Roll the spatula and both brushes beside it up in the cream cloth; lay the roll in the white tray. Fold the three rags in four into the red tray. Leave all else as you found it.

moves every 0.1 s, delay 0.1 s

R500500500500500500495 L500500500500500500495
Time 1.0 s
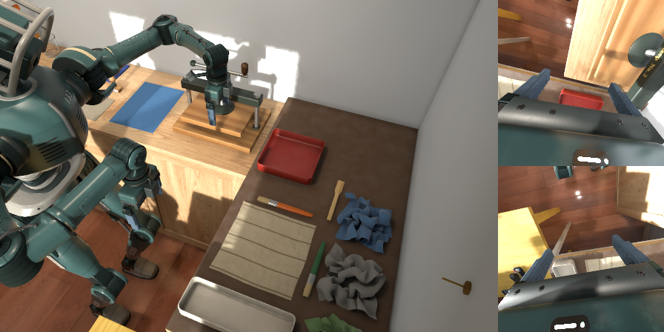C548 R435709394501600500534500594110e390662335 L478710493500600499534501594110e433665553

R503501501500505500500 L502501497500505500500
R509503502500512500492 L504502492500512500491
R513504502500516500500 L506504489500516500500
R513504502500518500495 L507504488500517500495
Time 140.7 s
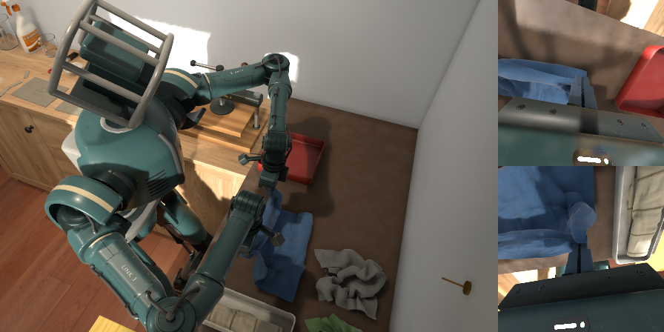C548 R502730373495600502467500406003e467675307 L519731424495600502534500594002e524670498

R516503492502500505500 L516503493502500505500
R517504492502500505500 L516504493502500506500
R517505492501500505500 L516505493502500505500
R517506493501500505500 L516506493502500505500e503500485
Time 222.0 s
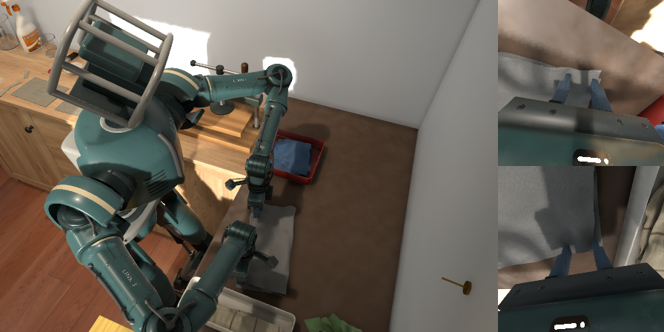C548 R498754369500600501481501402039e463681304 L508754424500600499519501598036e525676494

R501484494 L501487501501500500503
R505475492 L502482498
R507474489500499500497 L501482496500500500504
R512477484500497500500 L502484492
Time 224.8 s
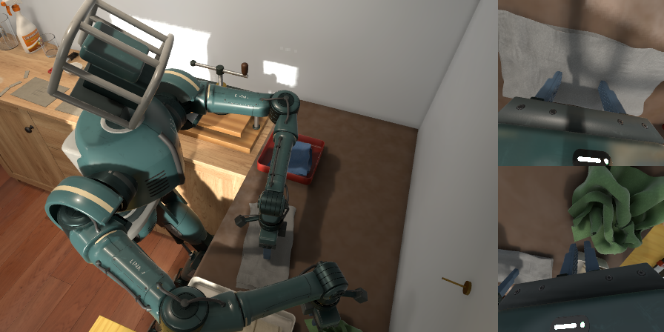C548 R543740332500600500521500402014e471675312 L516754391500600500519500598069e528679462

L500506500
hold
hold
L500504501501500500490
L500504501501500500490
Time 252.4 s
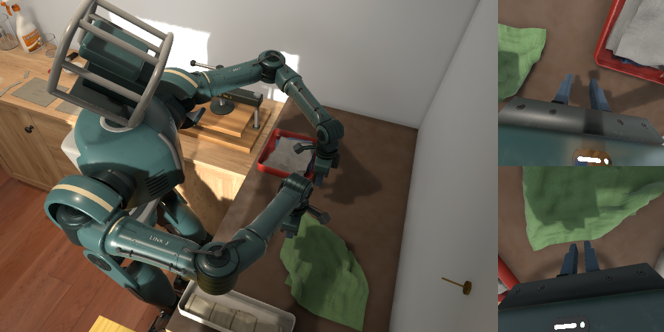C548 R532738388501600501469501405014e483675330 L557739439500600500532500595032e521670504

R491502465e486495472 L480504476
R492503465499501500500 L479506475
R493507466 L479508476
R494509468500501500500 L480510476
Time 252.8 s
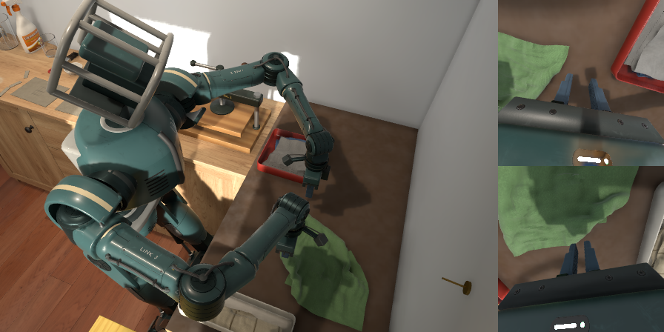C548 R528740372501600500468500405014e476674318 L547741429500600500531500595032e524670498

R495510471500501500500 L481512477500499500500
R497513477500501501500 L484516480
R499515484500501501500 L489517484
R500511492500501500500 L494512491
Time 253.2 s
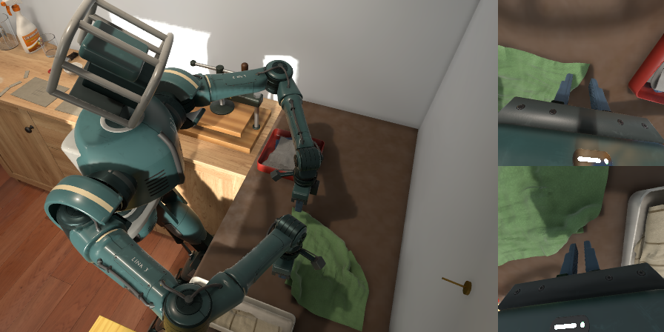C548 R526745363500600501467501406014e472676312 L541747421500600500530500595032e526674491

hold
hold
hold
R501506499501500500500 L501505500500497500500
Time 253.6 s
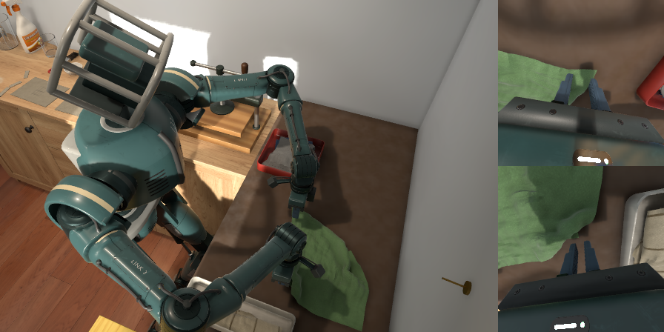C548 R526746362500600501466501406014e471677312 L540749419500600500530500595032e526674490

R502512498503500499500 L501510500500493500500
R503515498503500499500 L501512499500492500500
R503513499503500499500 L501511499500492500500
R503512499 L500511500
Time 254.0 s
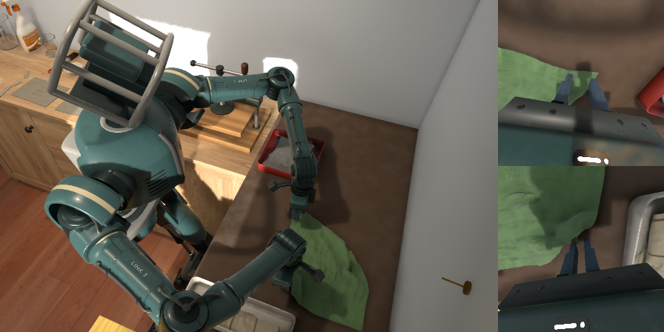C548 R527751361501600504466504406014e470681311 L540753419500600500521500598032e526677489

R504510499 L500511500
R503506500
L500505501
hold
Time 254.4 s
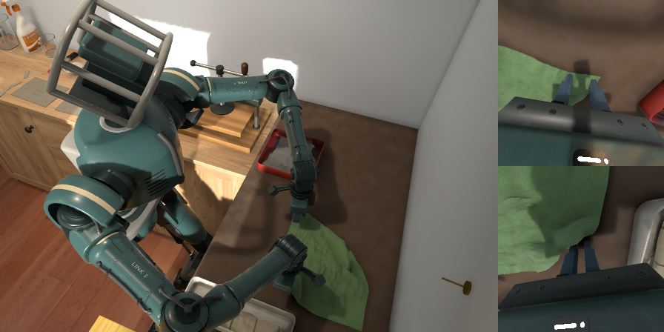C548 R528754361502600505466505406013e470682312 L540755419500600500519500598031e526678489

hold
R501503500495500502500
R500503500491500503500 L500505501501500500494
R495503500493500502500
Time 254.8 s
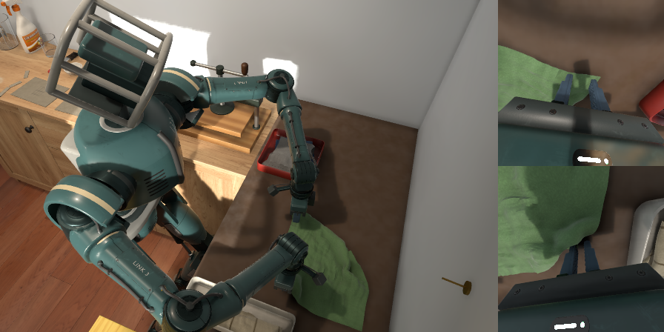C548 R528754361500600498466498406013e473681314 L540755419500600500519500598026e526678489

R489503500 L500505501501500500494
R485503499
R485504499 L500505502501500500497
R486504500
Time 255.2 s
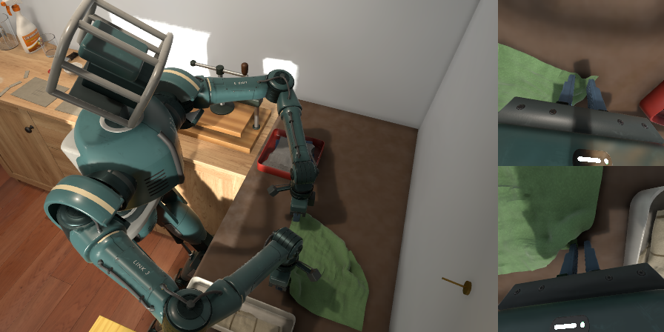C548 R523754361500600497467497406014e471680312 L540755419500600500519500598020e526678489

R485503500 L500505502501500501497
R485503499499500502500
R485504498 L500504502501500500495
R485504498
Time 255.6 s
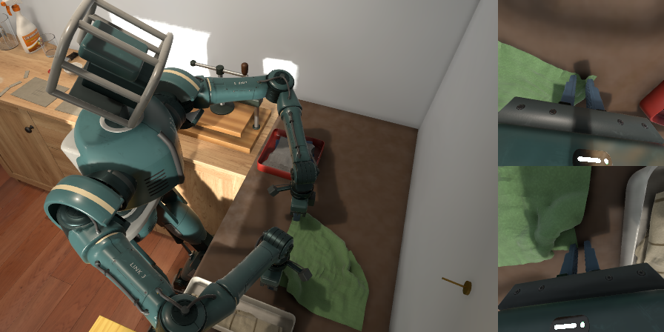C548 R518754361500600497466497406014e469680310 L540755419500600500519500598014e526678489

R485504498 L500504502501500500497
R485504498
R485503498
R490503498 L500504501500500501494
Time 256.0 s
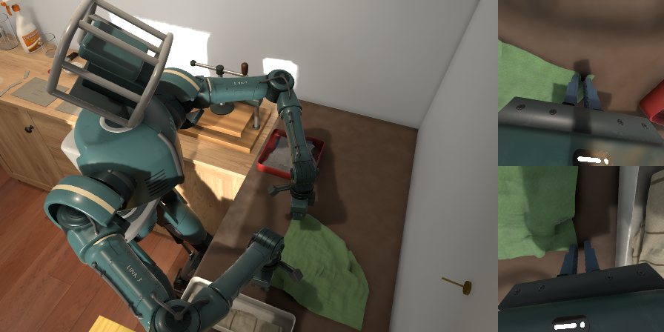C548 R512754361500600497466497406014e466680307 L540755419500600500519500598007e526678489

L500504501500500501494
R498504499500500501497
L500504501501500500500
hold
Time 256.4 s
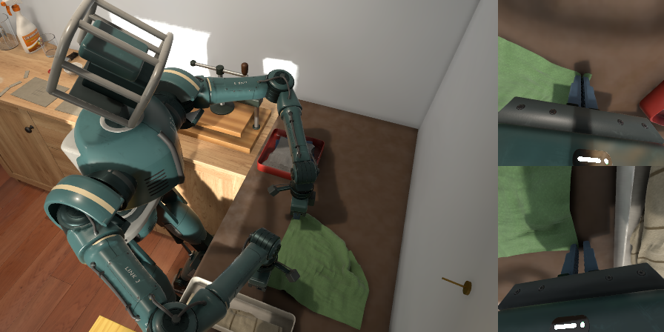C548 R512754361500600497466498406011e465680306 L540755419500600500519500598003e526678489

hold
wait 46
R499498500499501501500e503494502
R501493501499502501508
R505490504500502500500
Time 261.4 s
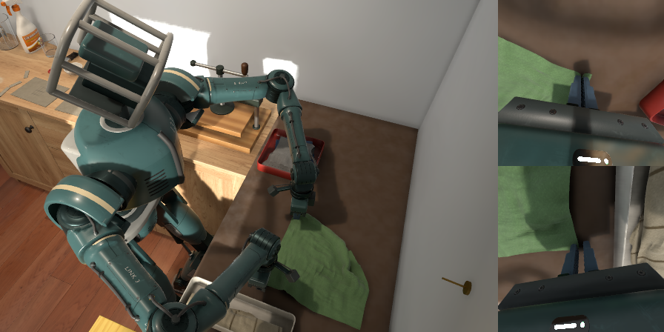C548 R512753361499600497465497406016e466678307 L540755419500600500519500598003e526678489

R506490507501502500510
R507493509501502500500
R509496509501502500505
R509499510501502500500
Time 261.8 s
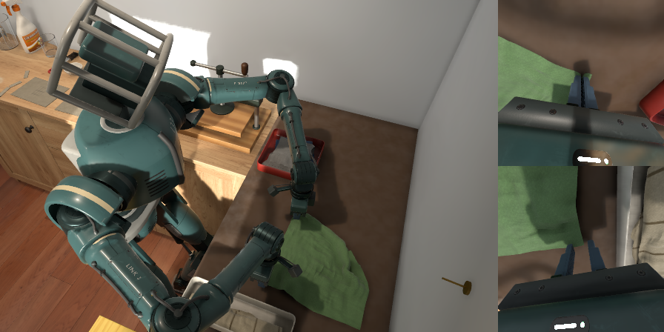C548 R515749364499600498462498407031e468677309 L540755419500600500519500598003e526678489

R508502510501503500500
R507507508501503499500
R505510506502502499500
R503512503
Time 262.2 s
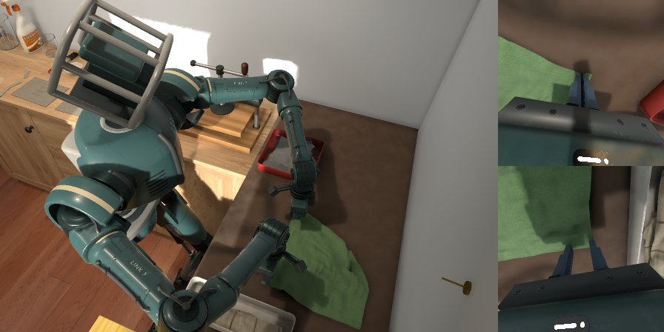C548 R517752368500600500459500409031e471679312 L540755419500600500519500598003e526678489

R502512501500501500500
R500508500
hold
hold
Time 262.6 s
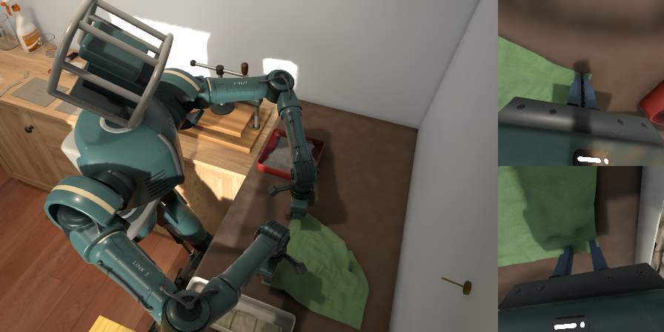C548 R518754368501600500458500409031e471681312 L540755419500600500519500598003e526678489

R500504500500500500492 L499503500500502500500
R500504500500500500490 L499501498500504500500
L498500497500505501500
R499504499501500501491 L498499496501506501500
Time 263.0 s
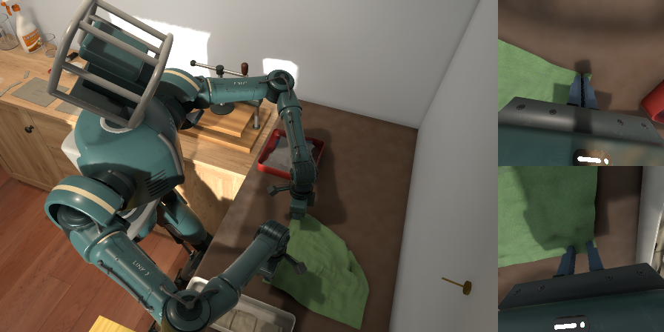C548 R518754368501600500458500409022e471681312 L540755418500600500523500597003e526678489

L498497496501506500500
R499504499500500500497 L498496496500505500500
L499496496499505500500
L499497496500505500500
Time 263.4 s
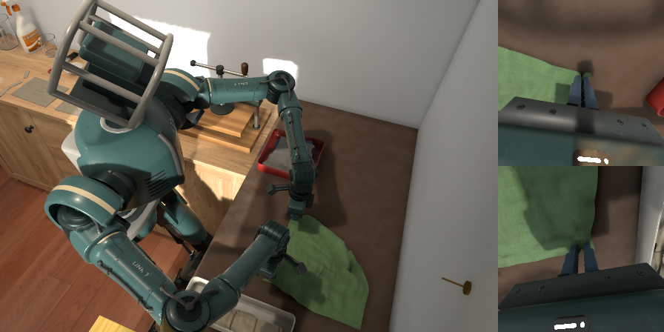C548 R518754368501600500458501409011e471681312 L539753416500600500532500595003e527678487

L499498497500503500500
hold
hold
R499504499500500501494
R499504499500500501494
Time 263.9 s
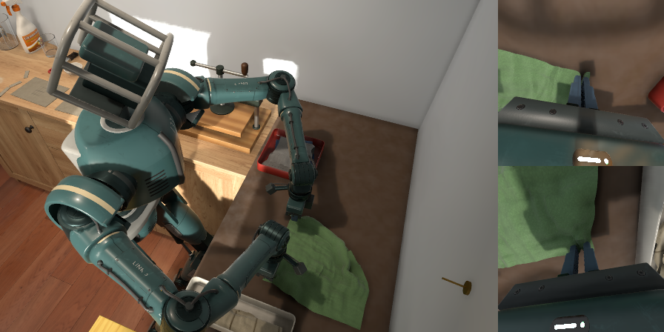C548 R518754368501600500458501409011e471681312 L538753416500600500534500594003e527677487

hold
hold
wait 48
R500496500 L500493500
R500487500 L500485500e500490502
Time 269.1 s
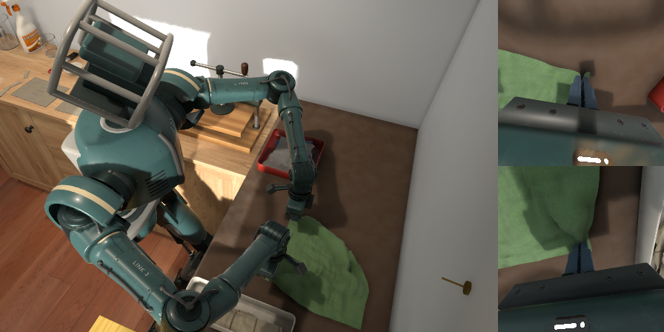C548 R518753368500600500458500409002e471680312 L538752416500600500533500594003e527677487

R500480500500499500500 L500480500e500486503
R500478500 L499480501
R500477501 L499480502
R500475501500499500500 L499477501
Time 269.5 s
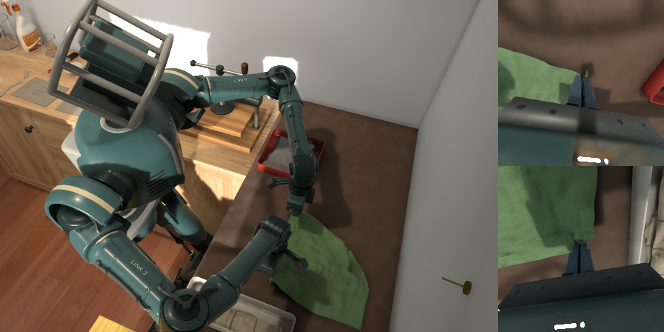C548 R518745368500600500459500409002e471676311 L538744416500600500533500594003e527672488

R499474502 L497476502
R498474502 L497475502
R498473502 L497475503
R497473502500499500500 L496474503
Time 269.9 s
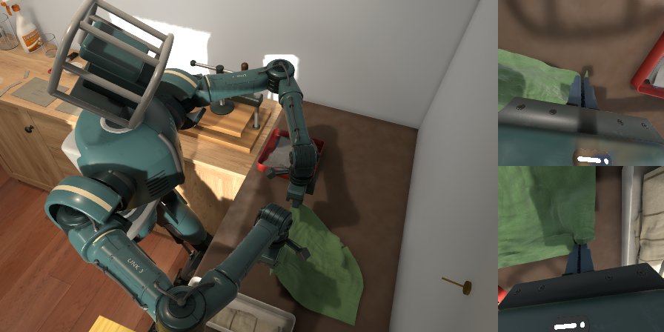C548 R517733369500600500460501409002e470670311 L537732417500600500533500594003e526667491

R497471503 L495473503
R496471503 L494473503
R496471503 L494472504e497484503
R495471503500499500500 L493472504
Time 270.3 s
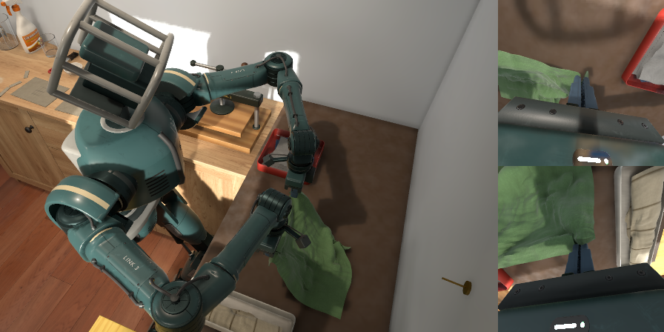C548 R516721371501600501460501408002e470664311 L535722418500600500534500594003e525662493

R493470504 L492471505
R492470505500499501500 L491471505
R492470505 L490471506
R491471505499499500500 L488472506
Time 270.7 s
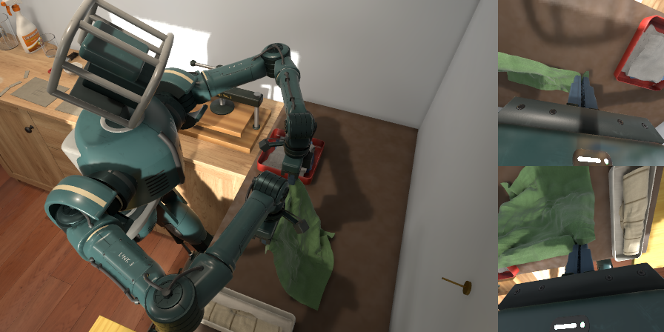C548 R513708372500600501462501408002e469658311 L532709421500600500534500594003e523656495

R489472506 L487473507
R488473507500499500500e497482503 L486473507
R486474507 L485474507
R485475507500499500500 L483476508
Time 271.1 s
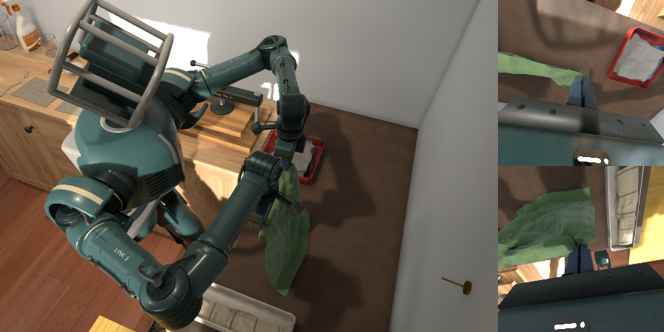C548 R508696375501600500463501407002e468650312 L526697424500600500534500594003e521651498

R483477508 L481477509
R482479509500499501500 L480479509e492487507
R480482508 L479482509
R480485508500499500500 L479486509
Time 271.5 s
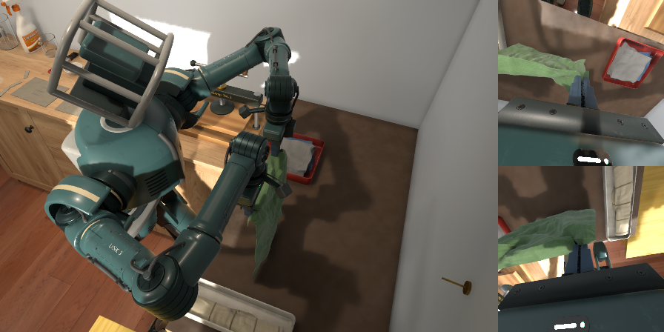C548 R500686379500600500464500407002e466645313 L518687428500600500534500594003e517646501

R480488508500499500500 L478489509
R480492508 L479492508
R480495507500499500500 L480495507
R482498506500499500500 L482497506
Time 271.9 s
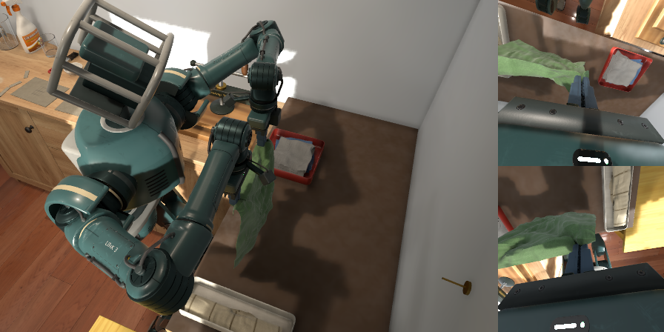C548 R492681383500600500465500406002e465642314 L508682431500600500534500594003e515644504

R489499504 L489499504
hold
L500500500
hold
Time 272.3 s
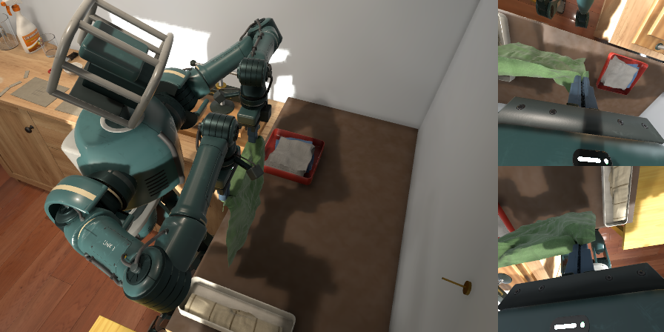C548 R488681384500600500466501406002e465641314 L504682433500600500534500594003e515644505

hold
hold
hold
hold
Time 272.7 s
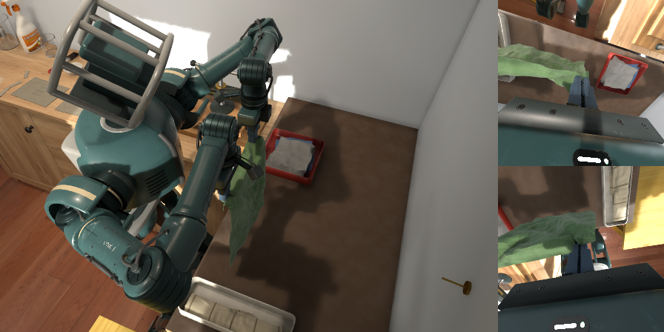C548 R488681384500600500466500406002e465641314 L504682433499600500534500594003e515644505

hold
hold
hold
hold
